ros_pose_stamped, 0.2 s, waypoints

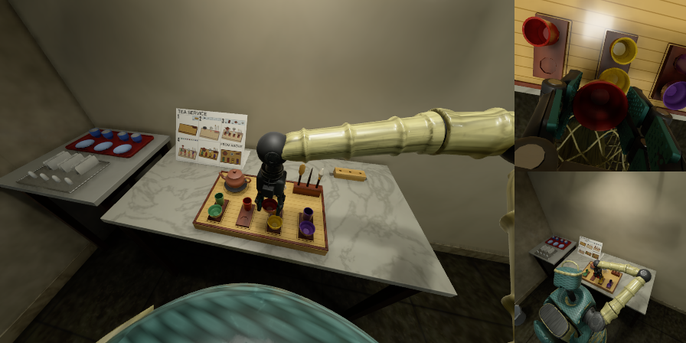R 478 127 172, 0 -1 -100, 9 -100 1, 52. Base. Camera 128 31 653, 69 28 -67, 38 -93 0
pose: {position: {x: 0.4776, y: 0.1269, z: 0.1722}, orientation: {x: 0.999, y: 0.043, z: -0.001, w: 0.004}}
gripper: {position: 0.0523}
base: {forward: 0.0000, left: 0.0000, turn_left: 0.000}

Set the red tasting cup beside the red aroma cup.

pose: {position: {x: 0.4670, y: 0.1851, z: 0.1571}, orientation: {x: 0.999, y: 0.043, z: 0.000, w: -0.001}}
gripper: {position: 0.0444}
